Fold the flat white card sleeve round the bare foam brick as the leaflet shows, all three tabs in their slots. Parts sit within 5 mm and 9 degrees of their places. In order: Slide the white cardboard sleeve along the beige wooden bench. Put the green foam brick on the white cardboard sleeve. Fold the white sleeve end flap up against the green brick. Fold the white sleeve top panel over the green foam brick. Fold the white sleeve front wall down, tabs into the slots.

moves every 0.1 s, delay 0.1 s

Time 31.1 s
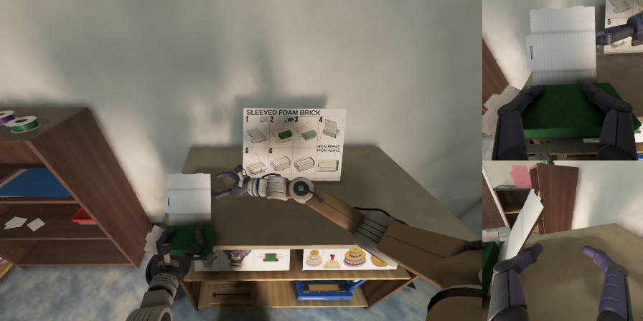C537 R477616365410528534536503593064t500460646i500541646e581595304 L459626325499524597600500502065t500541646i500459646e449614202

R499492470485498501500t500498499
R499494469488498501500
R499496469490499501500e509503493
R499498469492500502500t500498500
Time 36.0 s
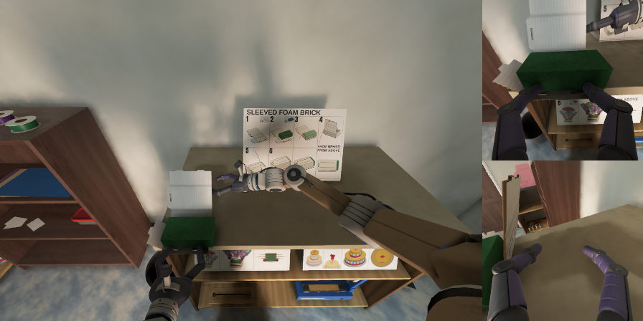C537 R477622372408533523530518593066t500458646i500541646e573589312 L462631314498531595600500502067t500542646i500459647e451612192

R500499515 L499498515
R499499510 L499499510
L498499501
R500498500 L494498493502500500500
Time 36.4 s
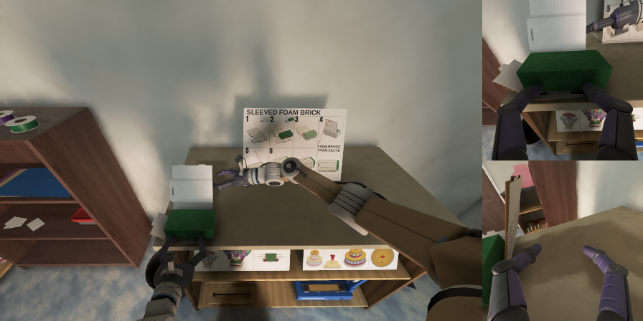C537 R477622379408533523530518593066t500458646i500541646e568584316 L462631321498531595600500502067t500542646i500459647e451613198

R500498499500501500500 L485498490503500502500
L475498491503499505500
R499498498 L468497494504498507500
L467497495504498507500
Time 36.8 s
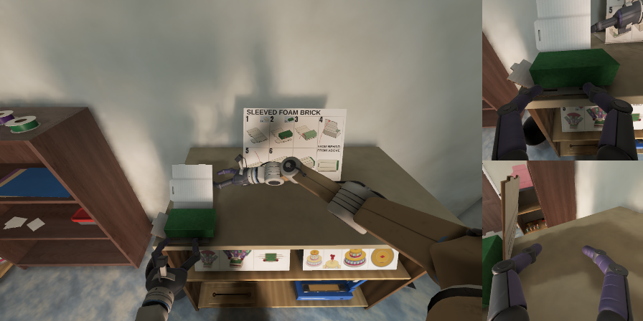C537 R477622380409533524531519593066t500458646i500541646e568584316 L456630318497528596600503502066t500542646i500459647e447613195

L476498497503499505500
L487498498
L495499499
hold
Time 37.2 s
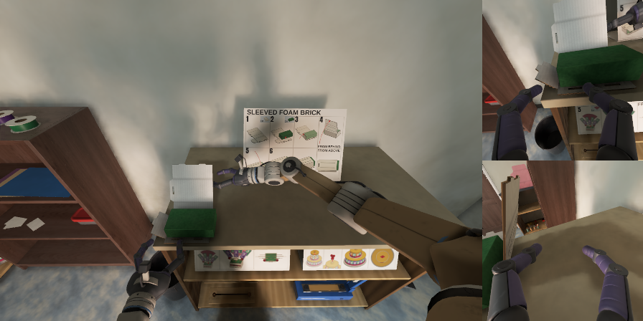C537 R477622379409533524531519593066t500458646i500541646e568584316 L446630317494524597599511504066t500542646i500459647e441613193

hold
hold
L499500502
L499502505
L499504507
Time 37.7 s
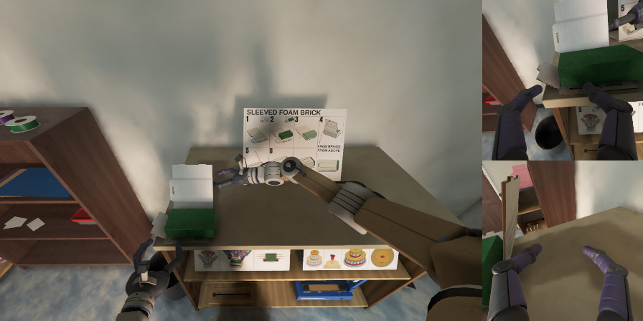C537 R477622379409533524531519593066t500458646i500541646e568584316 L445630317494524597599511504066t500542646i500459647e441614193

L499505506
L499505503
L499505500500501500500
L499504500500505500500
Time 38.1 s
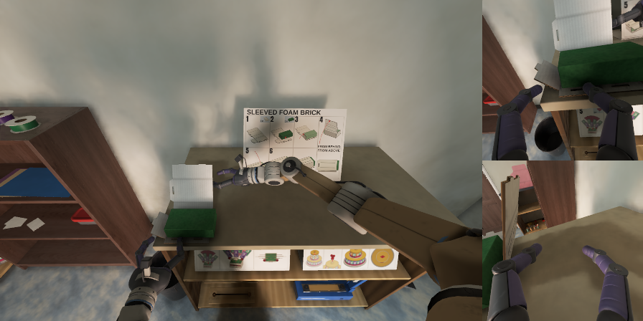C537 R477622379409533524531519593066t500458646i500541646e568584316 L445632320493523597599511504066t500542646i500459647e440614196

L498504502500510499500
L498504504500515499500
L497504505500517499500
L498504505500517499500t500502500
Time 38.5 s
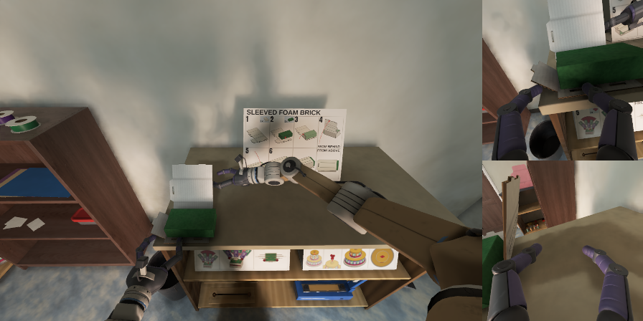C537 R477622380409533524531519593066t500458646i500541646e568584316 L445633322506522597599508492065t500540646i500459647e431614198

R500498497 L498504504500517499500t500503500
R500494490499500500500 L498502503500516503500
R501489482497501500500 L499501503502514508500
R502485475496501501500e521512489 L501499502504512512500
